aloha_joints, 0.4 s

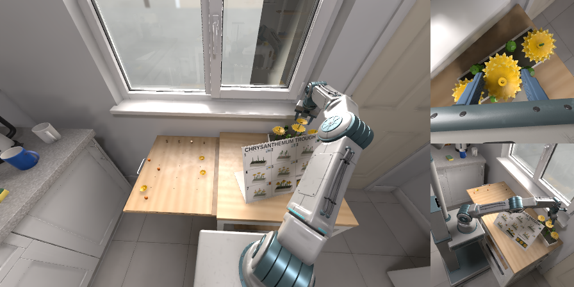R joints 38 58 36 51 -39 62 27, 740 -312 230, 25 -19 -95, -57 -82 1, 60. Torso joints 536. Base. Head 3 46. Camera 4 154 769, 70 3 -72, 5 -100 0
[0.656, 1.017, 0.621, 0.883, -0.689, 1.085, 0.478, 0.55, 0.536, 0.000, 0.000, 0.000, 0.049, 0.798]

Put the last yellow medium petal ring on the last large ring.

[0.653, 1.028, 0.614, 0.885, -0.691, 1.070, 0.481, 0.46, 0.536, 0.000, 0.000, 0.000, 0.050, 0.798]
